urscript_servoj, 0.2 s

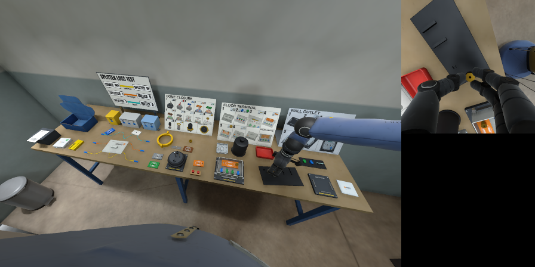R joints 94 46 -121 115 -63 -10 -6, 642 -276 92, 1 -1 -100, -95 30 -1, 11, tips 0 -16 176, 15 18 178, -15 16 178. Torso joints 885. Base. Camera 132 17 850, 64 22 -74, 32 -95 -1
servoj([1.6435, 0.8007, -2.1171, 1.9994, -1.1010, -0.1719, -0.1128])
rq_move(237)
set_thumb([0.000, -0.016, 0.176])
set_index([0.015, 0.018, 0.178])
set_middle([-0.015, 0.016, 0.178])
set_torso([0.885])
set_base([0.000, 0.000, 0.0000])

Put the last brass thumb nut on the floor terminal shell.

servoj([1.6545, 0.7652, -2.1143, 2.0104, -1.1117, -0.1640, -0.2285])
rq_move(255)
set_thumb([0.000, -0.013, 0.175])
set_index([0.015, 0.015, 0.177])
set_middle([-0.015, 0.014, 0.177])
set_base([0.000, 0.000, -0.0001])
